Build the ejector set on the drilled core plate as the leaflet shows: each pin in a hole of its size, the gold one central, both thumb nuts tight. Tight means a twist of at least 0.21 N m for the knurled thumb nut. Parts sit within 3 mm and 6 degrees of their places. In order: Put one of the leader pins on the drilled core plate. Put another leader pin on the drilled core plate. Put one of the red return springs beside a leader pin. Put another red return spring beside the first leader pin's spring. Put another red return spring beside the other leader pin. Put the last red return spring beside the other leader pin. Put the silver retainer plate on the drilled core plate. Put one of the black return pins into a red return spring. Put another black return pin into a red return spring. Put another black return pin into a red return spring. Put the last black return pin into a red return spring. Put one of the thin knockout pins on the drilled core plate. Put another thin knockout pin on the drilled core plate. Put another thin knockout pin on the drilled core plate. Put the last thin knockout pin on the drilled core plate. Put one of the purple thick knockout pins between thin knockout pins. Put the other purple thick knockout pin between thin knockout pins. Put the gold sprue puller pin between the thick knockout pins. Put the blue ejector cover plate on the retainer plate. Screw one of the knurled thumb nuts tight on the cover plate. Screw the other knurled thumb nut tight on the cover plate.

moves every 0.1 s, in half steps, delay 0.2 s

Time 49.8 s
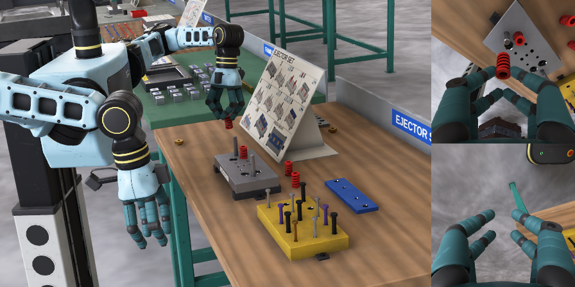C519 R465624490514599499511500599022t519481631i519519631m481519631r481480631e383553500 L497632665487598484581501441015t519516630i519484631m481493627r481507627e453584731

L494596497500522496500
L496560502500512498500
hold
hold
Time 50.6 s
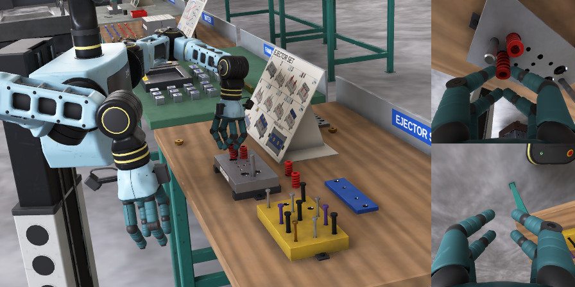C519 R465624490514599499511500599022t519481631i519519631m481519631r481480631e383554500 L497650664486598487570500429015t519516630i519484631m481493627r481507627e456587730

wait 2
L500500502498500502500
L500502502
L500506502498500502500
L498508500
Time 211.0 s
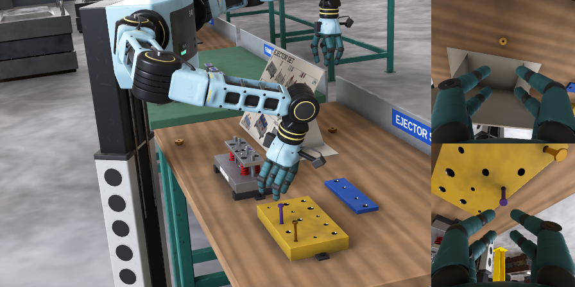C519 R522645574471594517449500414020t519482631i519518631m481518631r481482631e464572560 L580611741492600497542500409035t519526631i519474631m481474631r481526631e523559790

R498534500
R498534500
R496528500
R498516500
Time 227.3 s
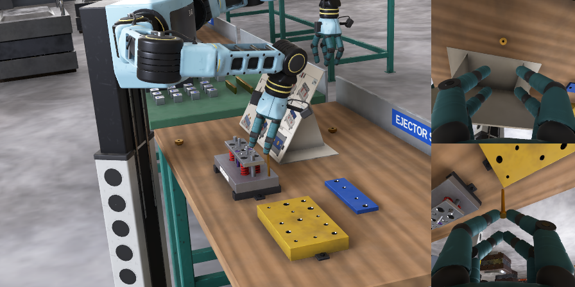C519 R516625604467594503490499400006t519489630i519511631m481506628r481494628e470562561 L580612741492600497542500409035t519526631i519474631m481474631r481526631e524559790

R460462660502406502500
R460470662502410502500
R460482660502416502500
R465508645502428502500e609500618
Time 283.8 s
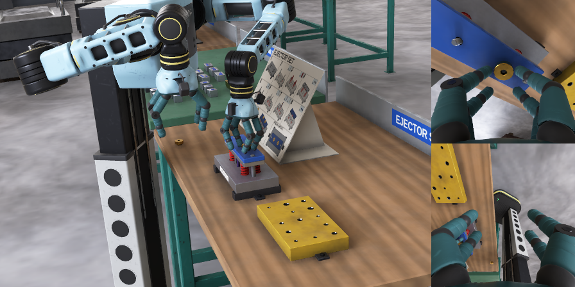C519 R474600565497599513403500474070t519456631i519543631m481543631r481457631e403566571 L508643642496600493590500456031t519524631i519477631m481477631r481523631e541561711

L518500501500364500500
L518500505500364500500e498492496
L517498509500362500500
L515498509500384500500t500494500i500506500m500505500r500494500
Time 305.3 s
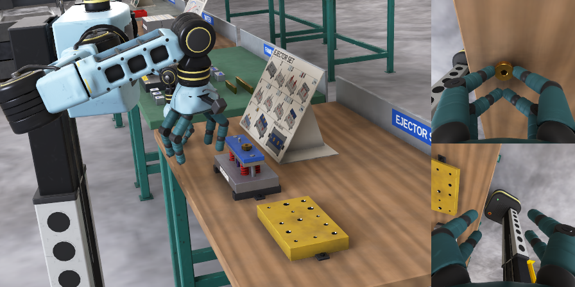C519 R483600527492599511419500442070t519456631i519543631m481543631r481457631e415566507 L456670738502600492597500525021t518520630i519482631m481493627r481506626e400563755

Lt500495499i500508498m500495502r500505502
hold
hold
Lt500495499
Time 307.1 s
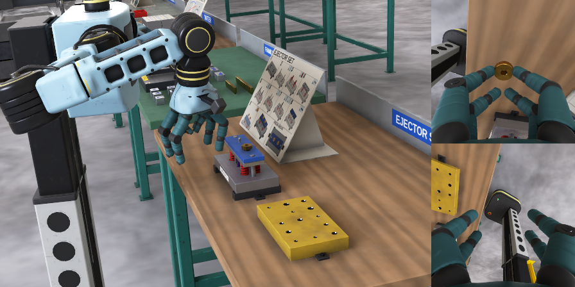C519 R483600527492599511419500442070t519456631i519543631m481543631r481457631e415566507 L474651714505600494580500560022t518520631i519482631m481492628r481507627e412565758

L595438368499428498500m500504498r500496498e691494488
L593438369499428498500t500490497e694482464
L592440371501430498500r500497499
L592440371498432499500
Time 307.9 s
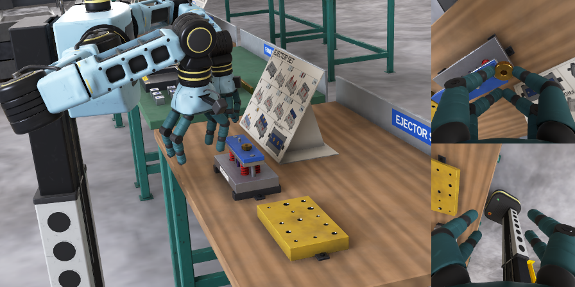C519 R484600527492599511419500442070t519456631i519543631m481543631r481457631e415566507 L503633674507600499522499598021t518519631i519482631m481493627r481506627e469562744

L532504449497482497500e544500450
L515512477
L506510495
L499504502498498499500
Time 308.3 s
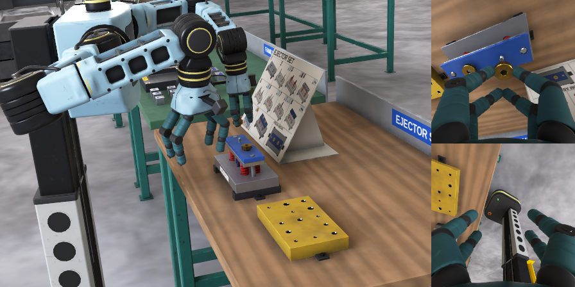C519 R484600527492599511419500442070t519456631i519543631m481543631r481457631e415566507 L510632663508600500508499600021t518519631i519482631m481493627r481506627e479561734

Lt500493498i500512496m500498501r500501501
Lt500496499i500508498m500494502r500505502
Lm500495502r500505502
hold
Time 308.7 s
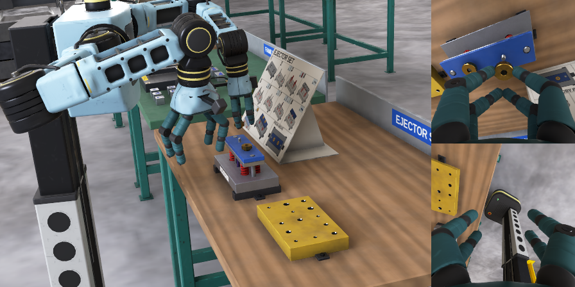C519 R483600527492599511419500442070t519456631i519543631m481543631r481457631e415566507 L510632663508600499508500600022t518520631i519482631m481491628r481507627e479562733

hold
L497498503
hold
L497498503
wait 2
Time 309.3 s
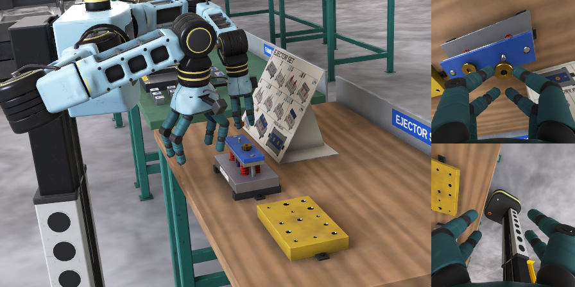C519 R483600527492599511419500442070t519456631i519543631m481543631r481457631e415566507 L510632663508600499508500600022t518520631i519481631m481488629r481511629e479562734

L498502501
L498506501
L496508501
L495510503
L495512503499500498500
L496512501
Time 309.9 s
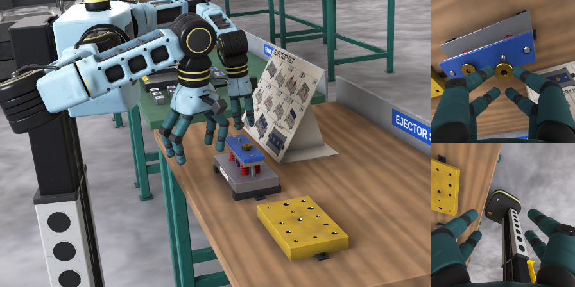C519 R483600527492599511419500442070t519456631i519543631m481543631r481457631e415566507 L510633663508600499508500600022t518520631i519481631m481488629r481511629e479562734

L498512501
L498510501
L498510501
L498510501
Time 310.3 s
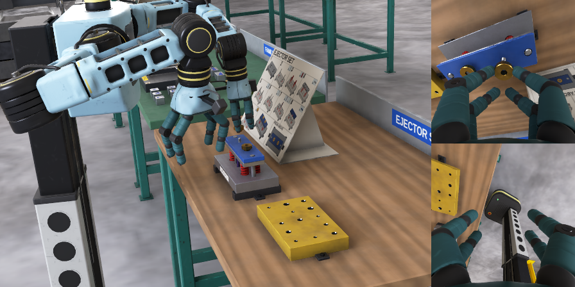C519 R483600527492599511419500442070t519456631i519543631m481543631r481457631e415566507 L510636663509600499508500600022t518520631i519481631m481488629r481511629e479563734

L498512501
L497512503
L497510503
L498510501
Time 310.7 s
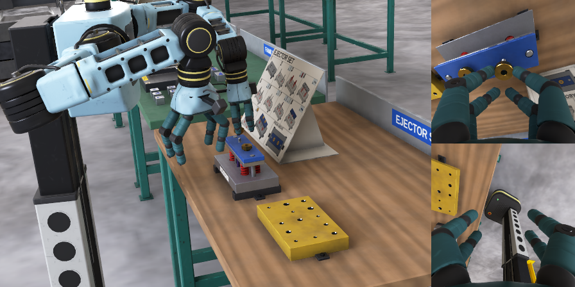C519 R483600527492599511419500442070t519456631i519543631m481543631r481457631e415566507 L510637663509600499508500600022t518520631i519481631m481488629r481511629e479564734

L498510501
L498508501
L498508501
L498506501
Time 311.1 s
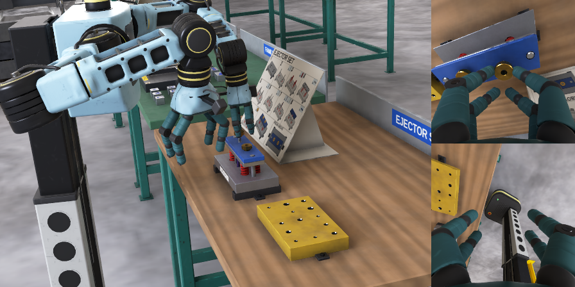C519 R483600527492599511419500442070t519456631i519543631m481543631r481457631e415566507 L510639663509600499508500600022t518520631i519481631m481488629r481511629e479565733

L498508501
L498508501
L497508503
L497506503
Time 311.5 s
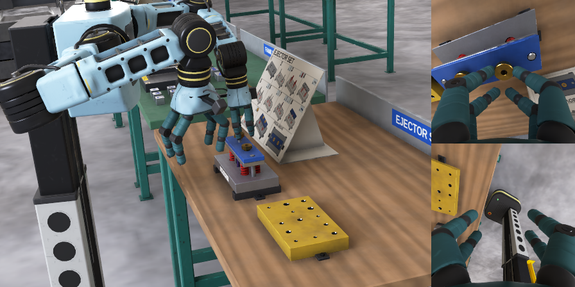C519 R483600527492599511419500442070t519456631i519543631m481543631r481457631e415566507 L510641663509600499508500600022t518520631i519481631m481488629r481511629e479566733

hold
hold
Li499510497m500501500r500499500
Li499509497m500499500r500501500
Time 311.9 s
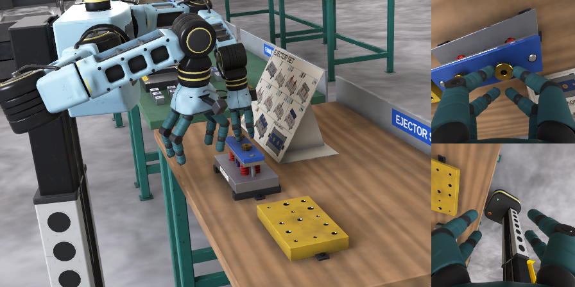C519 R483600527492599511419500442070t519456631i519543631m481543631r481457631e415566507 L510642663509600499508501600023t518520631i519481631m481488629r481511629e479566733

Li499509497
Li499509497
L498500501500508500500i499510497
L497500497500546500500
L495500490500590500500
L489500486500624500500e502486499
L487500488500638500500t500495499i499511496m500502500r500498500
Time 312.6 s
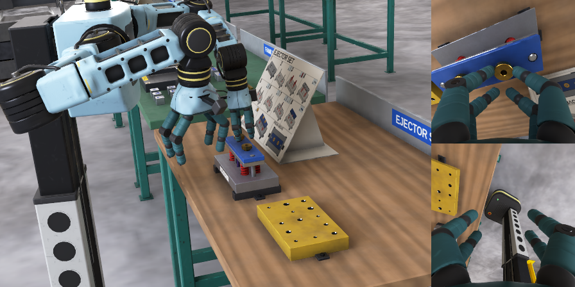C519 R483600527492599511419500442070t519456631i519543631m481543631r481457631e415566507 L509642662509600497527500596023t518520631i519481631m481487629r481512629e479566733

L484500489500644500500t500494498i499513495m500504499r500496499
L481500492500644500500t500492498i499514495m500505498r500495498
L480498496500644500500t500491497i499516494m500506498r500494498
L479498500500644500500t500490497i499517494m500506498r500494498
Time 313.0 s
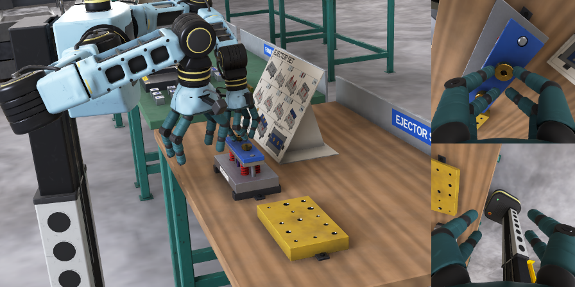C519 R483600527492599511419500442070t519456631i519543631m481543631r481457631e415566507 L507642660504600492588500548022t518520631i519482631m481490628r481509628e480564733

L478500504500646500500i499518493m500505498r500495498e502492499
L479500508500646500500i499518493e503490497
L481500513500646500500i499518493e505490497
L483498516500646500500i499518493e501492498
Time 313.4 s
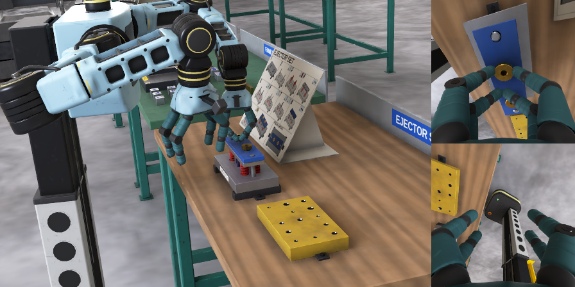C519 R483600527492599511419500442070t519456631i519543631m481543631r481457631e415566507 L504642660498600492598500479021t518520631i519482631m481493627r481506627e480563733

L486498519500646500500e504492495
L490500520500646500500i499517493e503490497
L494500521500644500500
L498500522500644500500
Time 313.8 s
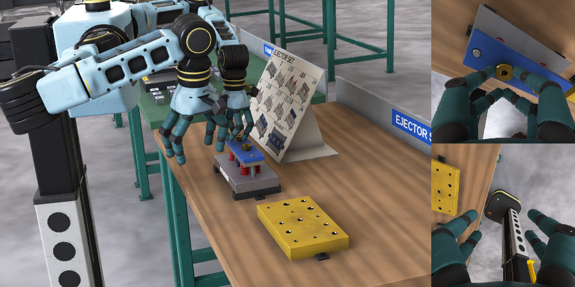C519 R483600527492599511419500442070t519456631i519543631m481543631r481457631e415566507 L502642662492600497543500409021t518520631i519482631m481493627r481506627e480562732

L502500521500644500500
L504500520500646500500i499517493
L509500519500646500500i499516493
L512498516500646500500i499516493e504488495
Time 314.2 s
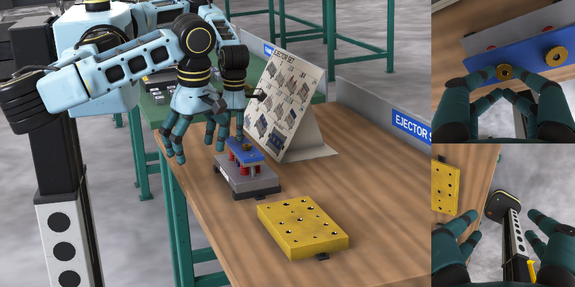C519 R483600527492599511419500442070t519456631i519543631m481543631r481457631e415566507 L502642665492600502473500404021t518520631i519483631m481493627r481506627e481561731

L515498513500644500500i499516493e504486493
L516498509500644500500i499516493e504482495
L517500507500644500500i499516493
L518500503500646500500i499516493
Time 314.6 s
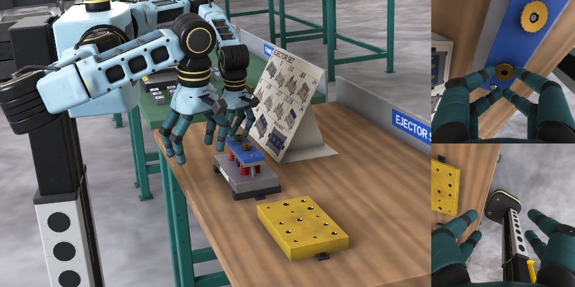C519 R483600527492599511419500442070t519456631i519543631m481543631r481457631e415566507 L504642668496600507411500454021t518520631i519483631m481493627r481506627e481559731

L517500499500646500500i499516493
L516498494500646500500t500489496i499516493
L513498491500644500500i499516493
L512500489500638500500t500492498i499513496m500502499r500498499e501490498
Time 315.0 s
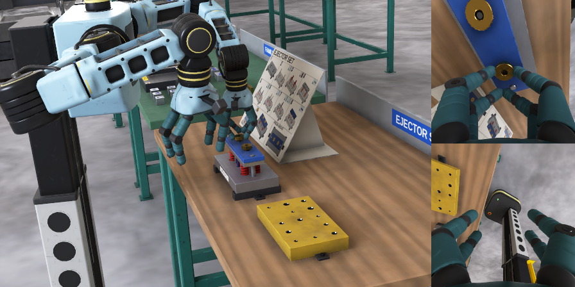C519 R483600527492599511419500442070t519456631i519543631m481543631r481457631e415566507 L507642667503600508406500533021t518520631i519483631m481493627r481506627e482558730

L507500492500602500500t500498500i500505499m500501500r500499500e501490498
L504498495500562500500t500502500i500499500m500499500r500501500
Lt500504500i500497500m500497500r500503500
L499500502t500505500i500496499m500496500r500505500
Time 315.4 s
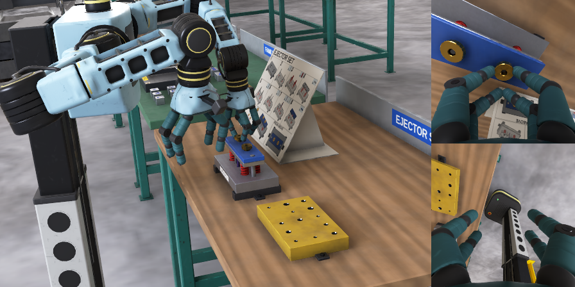C519 R483600527492599511419500442070t519456631i519543631m481543631r481457631e415566507 L509642666507600504450500586023t519520631i519481631m481493627r481506627e482557730

Lt500503500m500496500r500504500
Lt500499500m500493501r500508501
Lt500499500i500499500m500491502r500510502
Lt500499500m500491503r500510503
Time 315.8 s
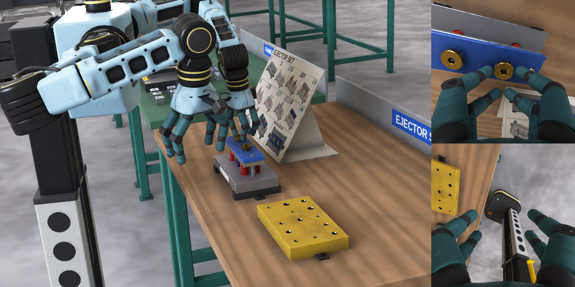C519 R484600527492599511419500442070t519456631i519543631m481543631r481457631e415566507 L510642665507600504456500590031t519525631i519477630m481488628r481512628e482557730

Lm500493502
Lm500495502r500505502
L496498505500478500500
L492498512500436500500m500498501
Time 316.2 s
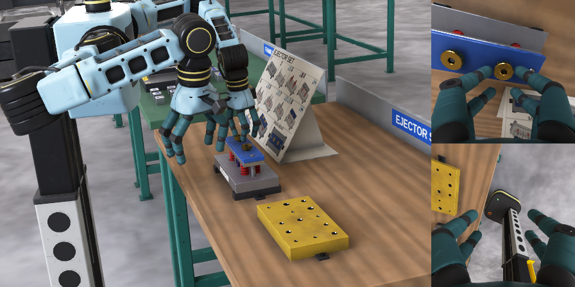C519 R483600527492599511419500442070t519456631i519543631m481543631r481457631e415566507 L510642665507600504456500590030t519524631i519477631m481479630r481521630e482557729

L487498515500398500500
L485498516501374498500m500499500r500501500
L481498513501366498500
L481498509501364498500e499502504
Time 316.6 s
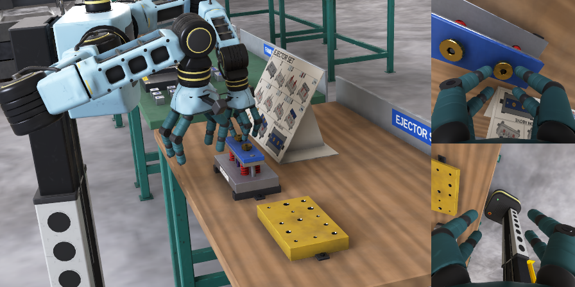C519 R483600527492599511419500442070t519456631i519543631m481543631r481457631e415566507 L508642667505600507421500561030t519524631i519477631m481477631r481523631e481558730

L477500506500364500500
L477500501500364500500
L478500498500364500500
L481500494500364500500
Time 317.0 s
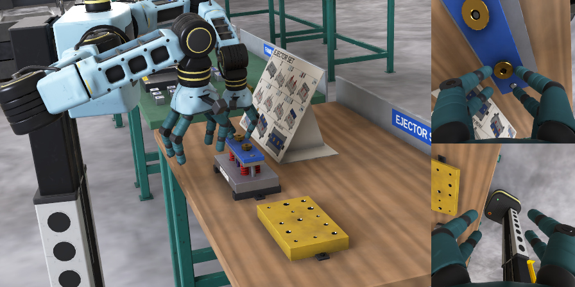C519 R483600527492599511419500442070t519456631i519543631m481543631r481457631e415566507 L505642668500600508400500499030t519524631i519477631m481477631r481523631e481559731

L482500491500364500500e500506500
L484500489500362500500
L487498486501362498500
L490498485501362498500
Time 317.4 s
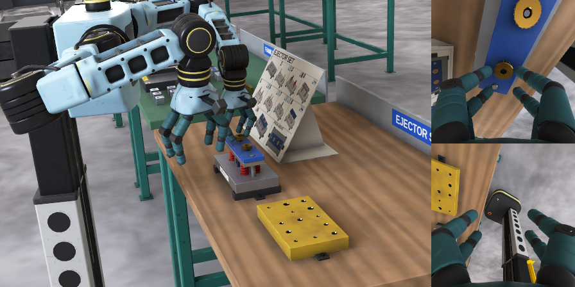C519 R483600527492599511419500442070t519456631i519543631m481543631r481457631e415566507 L502642667493600505436500423030t519524631i519477631m481477631r481523631e481560731

L492498483500364500500
L497500482500364500500
L501500482500364500500e499508504
L505500483500364500500e498502499
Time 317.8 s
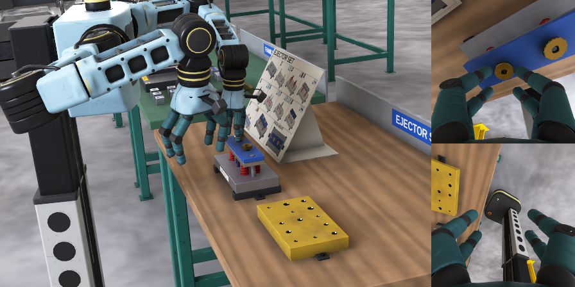C519 R483600527492599511419500442070t519456631i519543631m481543631r481457631e415566507 L501642664492600500499500400030t519524631i519477631m481477631r481523631e480562732

L509500484500364500500
L510500486500364500500
L514500489501362498500
L514500494501362498500
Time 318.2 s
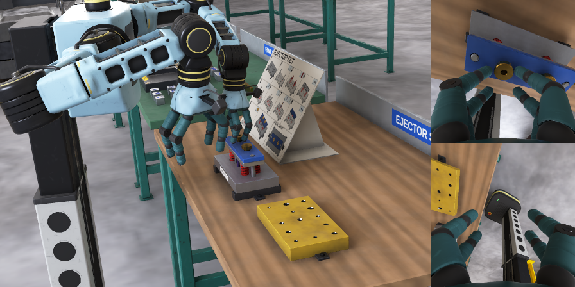C519 R483600527492599511419500442070t519456631i519543631m481543631r481457631e415566507 L503642660494600494575500434030t519524631i519477631m481477631r481524631e480563732

L518500497500362500500e499502502
L518498501498364499500
L518498503500364500500
L516498509500364500500
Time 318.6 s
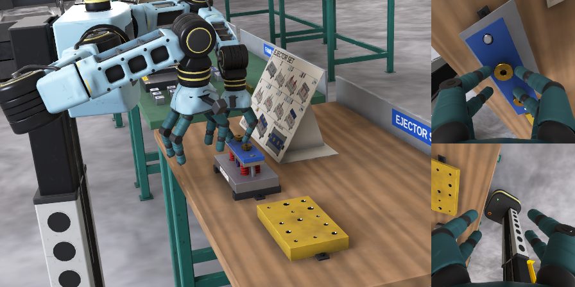C519 R483600527492599511419500442070t519456631i519543631m481543631r481457631e415566507 L505642659499600492600500496030t519524631i519477631m481477631r481524631e480564732

L515500513500364500500
L513500514501364498500e499502502
L509500517501362498500
L507500519501362498500
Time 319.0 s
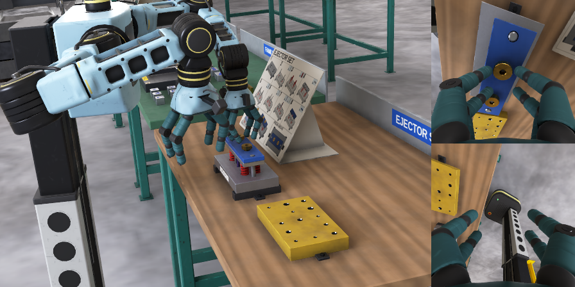C519 R483600527492599511419500442070t519456631i519543631m481543631r481457631e415566507 L509642661505600494575500566030t519524631i519477631m481477631r481524631e480565733

L503500518500384500500t500495500i500504500m500505500r500495500
L500500513500422500500
L499498504500486500500t500495500m500505500r500495500
L495498494500558500500t500496500i500501500m500504500r500496500
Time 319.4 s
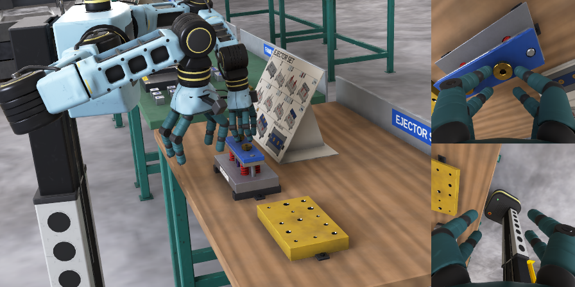C519 R483600527492599511419500442070t519456631i519543631m481543631r481457631e415566507 L510642663508600499512500599027t519521631i519478631m481479631r481522631e480566733

L491498487500612500500t500497499i500505499m500505499r500495499e503486497
L488500484498638499500t500493497i500512496m500510496r500490496
L486500483498646499500t500491496i500517494m500514494r500486494
L483500487500646500500r500489495
